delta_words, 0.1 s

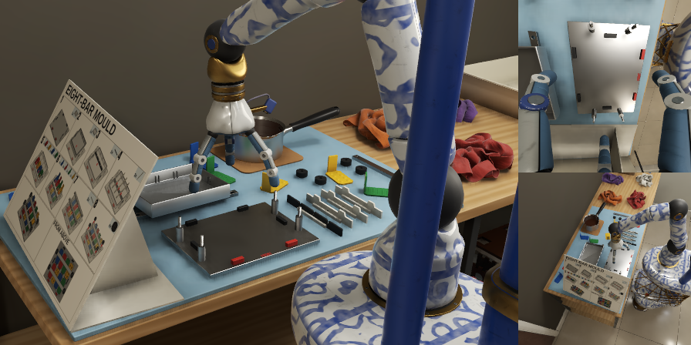R -27 562 1222, 8 100 -5, 11 -6 -99, 142, tips 0 -82 146, 71 41 146, -73 42 145. Base. Camera 701, 2 41 91, 100 -4 0

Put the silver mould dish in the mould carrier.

R left 23 up 6 away 27 tipaway 2 cw 24 tipright 1 close 10t500504500i490494501m510495502 B500500500
